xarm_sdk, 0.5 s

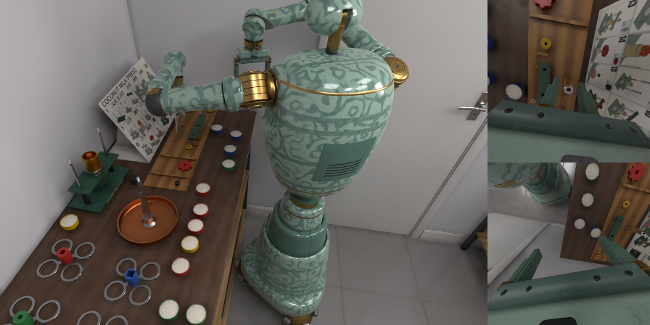R 314 160 314, 0 -1 -100, 0 100 -1, 110. L 410 460 141, -18 10 -98, 49 87 0, 34. Base. Camera -765 526 892, 71 -23 -67, -28 -96 4
right.set_servo_cartesian([313.7, 160.4, 313.7, -179.6, -0.2, 179.9])
right.set_gripper_position(850)
left.set_servo_cartesian([409.9, 460.0, 140.9, -179.8, -11.7, 150.8])
left.set_gripper_position(263)
base.move(0.0, 0.0, 0.0)

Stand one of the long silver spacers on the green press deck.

right.set_servo_cartesian([313.1, 160.5, 313.7, -179.6, -0.2, 179.9])
left.set_servo_cartesian([426.2, 456.6, 150.3, -180.1, -12.1, 152.9])
base.move(0.1, -0.1, 0.0)
